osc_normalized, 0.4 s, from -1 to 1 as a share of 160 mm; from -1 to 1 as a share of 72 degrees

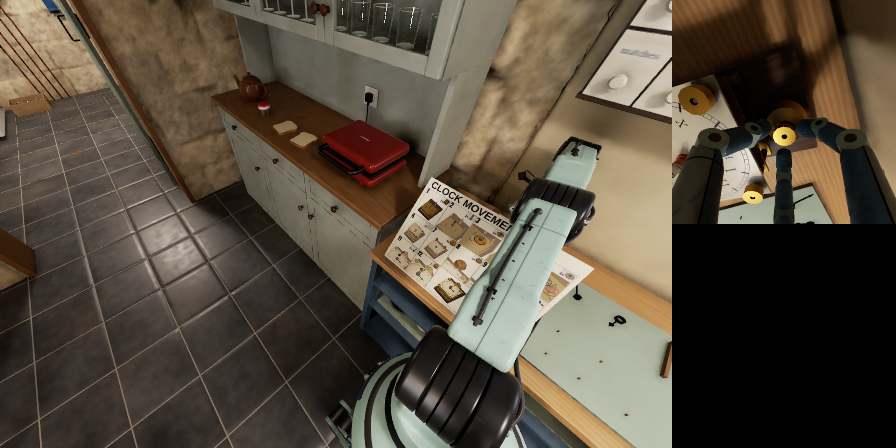R 70 -703 895, 1 3 -100, -81 -59 -2, 32, tips 0 -24 147, 21 12 147, -21 12 146. Base. Camera 32 160 1529, 51 -42 -75, -64 -77 0

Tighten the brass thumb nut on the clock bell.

[0.001, -0.002, 0.046, -0.007, -0.020, 0.647, 0.55, 0.000, 0.000, 0.000, 0.000, 0.000, 0.000, 0.000, 0.000, 0.000, 0.000, 0.000, 0.000]
